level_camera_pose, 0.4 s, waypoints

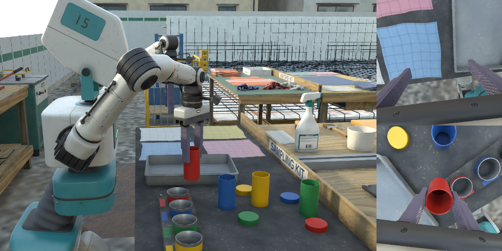R 13 414 1240, 0 100 0, -62 0 -79, 53. L -76 329 1621, 0 100 0, 12 0 -99, 128. Base. Camera 558, 0 24 97, 100 0 0
R503603560500600500438500421053 L481582655500600500512500401128 B500500500

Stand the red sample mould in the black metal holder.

R493606547500600500438500421050
